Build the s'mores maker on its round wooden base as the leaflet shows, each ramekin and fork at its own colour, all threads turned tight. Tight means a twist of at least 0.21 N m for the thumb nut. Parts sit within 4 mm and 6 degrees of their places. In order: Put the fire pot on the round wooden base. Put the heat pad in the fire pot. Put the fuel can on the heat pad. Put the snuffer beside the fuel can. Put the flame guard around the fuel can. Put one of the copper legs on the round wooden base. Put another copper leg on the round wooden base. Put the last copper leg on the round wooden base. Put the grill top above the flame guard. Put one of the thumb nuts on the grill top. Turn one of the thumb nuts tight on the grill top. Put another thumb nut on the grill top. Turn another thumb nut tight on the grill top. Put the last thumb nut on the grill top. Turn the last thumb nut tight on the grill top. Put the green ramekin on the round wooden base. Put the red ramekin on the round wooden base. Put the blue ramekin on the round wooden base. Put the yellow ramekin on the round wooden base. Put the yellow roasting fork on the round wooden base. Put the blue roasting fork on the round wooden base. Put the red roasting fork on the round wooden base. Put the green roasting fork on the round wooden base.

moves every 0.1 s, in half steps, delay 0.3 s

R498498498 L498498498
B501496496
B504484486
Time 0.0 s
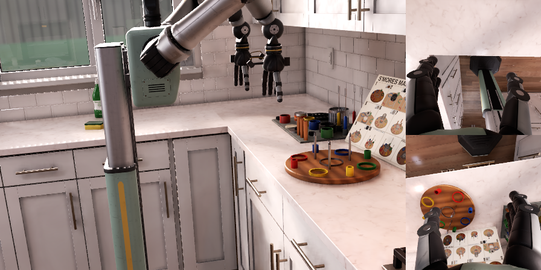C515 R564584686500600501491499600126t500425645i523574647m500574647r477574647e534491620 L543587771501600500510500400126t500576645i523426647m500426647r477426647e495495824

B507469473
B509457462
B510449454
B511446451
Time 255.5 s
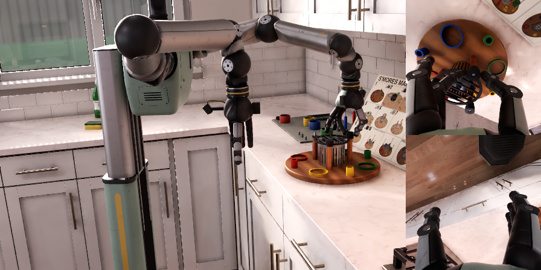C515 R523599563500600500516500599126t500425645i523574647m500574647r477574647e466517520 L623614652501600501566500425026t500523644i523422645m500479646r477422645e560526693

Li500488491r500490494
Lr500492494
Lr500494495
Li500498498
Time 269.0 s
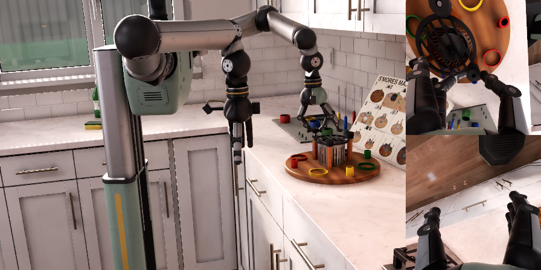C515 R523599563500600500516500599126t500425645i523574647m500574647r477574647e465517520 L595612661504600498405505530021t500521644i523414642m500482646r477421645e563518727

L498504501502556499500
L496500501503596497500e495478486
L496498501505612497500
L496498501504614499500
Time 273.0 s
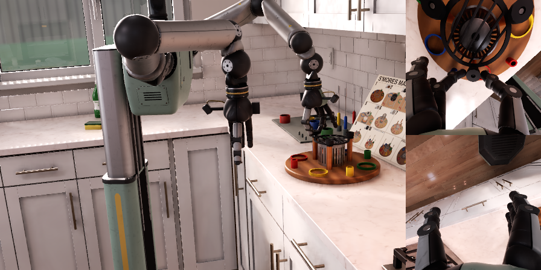C515 R523598563500600500516500599126t500425645i523574647m500574647r477574647e465517520 L596614661504600498430502429026t500523645i523414641m500479647r477418643e558503719

L496498501496382501500i500493495m500498500r500490494
L497498503496382501500i500489492r500487492
L499500504497384503500i500488492r500487492e506520501
L500498502497388503500i500491494r500489492
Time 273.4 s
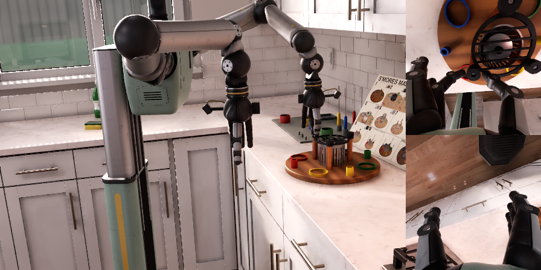C515 R523599563500600500516500599126t500425645i523574647m500574647r477574647e465517520 L595614661504600499511499401031t500526645i523413640m500477647r477417643e561511723

L496498499498386501500i500494495r500493494
L496498499498386501500r500496496e506524500
L498498501498382501500i500498498r500496496e502506492
L500498502500382502500i500496496r500496496e501504494
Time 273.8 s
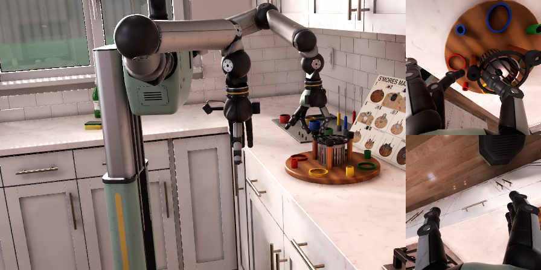C515 R523599563500600500516500599126t500425645i523574647m500574647r477574647e465517520 L595613661503600499584497446032t500526645i523399631m500476647r477401632e562516725

L498498501500382502500i500496496e502504492
L498498501498384501500e500498492
L498498501498382500500e500498494
L498498501498384501500r500494494e500500492
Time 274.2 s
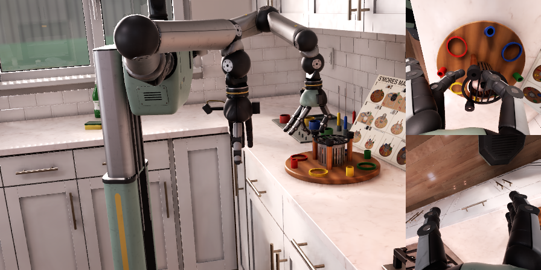C515 R523598563500600500516500599126t500425645i523574647m500574647r477574647e465517520 L595613661502600499595498531032t500526645i523401632m500476647r477402633e563519725

L498498501498384501500e500498492
L500498502500382502500r500496496e500500492
L499498504500384502500r500496496e501504494
L499498504500382500500e501504496
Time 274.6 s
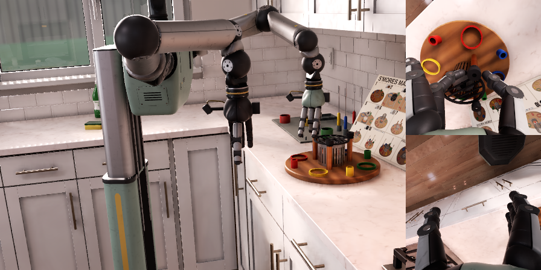C515 R523599563500600500516500599126t500425645i523574647m500574647r477574647e465517520 L595613661502600500535500594032t500526645i523401633m500476647r477402633e563518725

L499498504498380500500r500496496e500496494
L499498504498384500500
L499498504500384500500e504516499
L499500504500402500500e503510497
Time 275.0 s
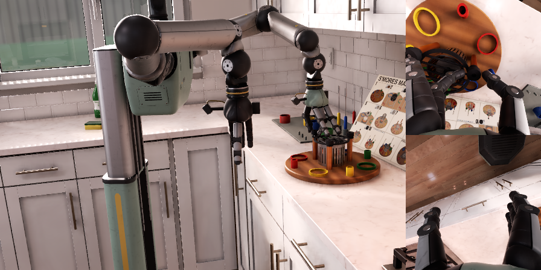C515 R523599563500600500516500599126t500425645i523574647m500574647r477574647e465517520 L595613661501600500448500586032t500526645i523401633m500476647r477402633e563518724

L498498501500448500500r500496496
hold
hold
L497498503500500500500
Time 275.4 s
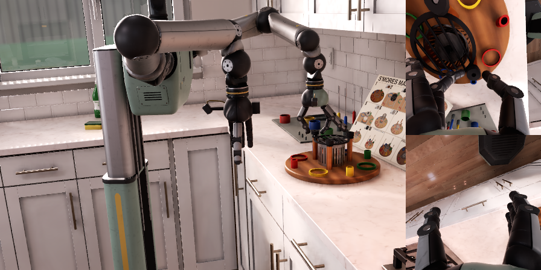C515 R523599563500600500516500599126t500425645i523574647m500574647r477574647e465517520 L596613661501600500403501525032t500526645i523401633m500476647r477402633e563520724

Lr500496496
hold
Lt500497500m500503500r500495496
L498500501498502500500t500495500m500505500
L498498501498508500500
L497498503500514500500t500498499i500496497m500503499
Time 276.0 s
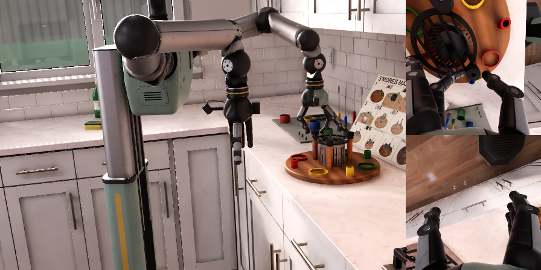C515 R523599563500600500516500599126t500425645i523574647m500574647r477574647e465517520 L595613661501600501403501524032t500526645i523401633m500476647r477402633e563520724

L500498502500534500500t500492498i500498498m500512496r500501500
L498498501500572500500t500487495i500502502m500520492r500504503e495480486
L498498501500602500500t500486495i500506505m500520492r500507506
L498498501500614500500i500506505m500518493r500506505
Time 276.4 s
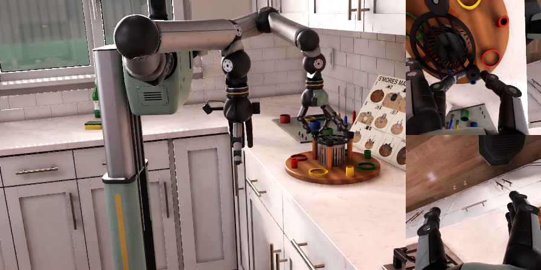C515 R523599563500600500516500599126t500425645i523574647m500574647r477574647e465517520 L595613661501600500405501533025t500522645i523400631m500480646r477399630e563520724

L498498501500614500500t500488496i500506505m500516494r500504503e492472483
L497498503500616500500t500489497i500506504m500515495r500504502
L498498501500616500500t500490497i500505504m500514495r500503502
L498498501500616500500m500513495r500502502e488472481
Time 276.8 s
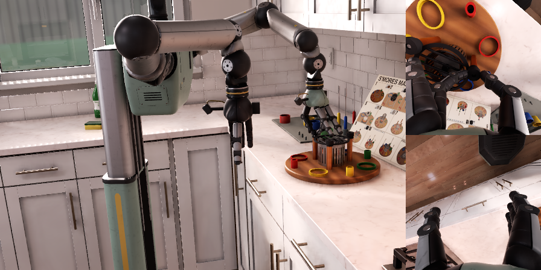C515 R523599563500600500516500599126t500425645i523574647m500574647r477574647e465517520 L595613661501600500455500589020t500521644i523405635m500483646r477407637e562515723

L498498501500616500500t500491497m500512496r500505503
L497498503500616500500t500492498m500510497r500503502
L498498501500616500500r500500499e487472478
L498500501500612500500t500493498i500501500m500509497
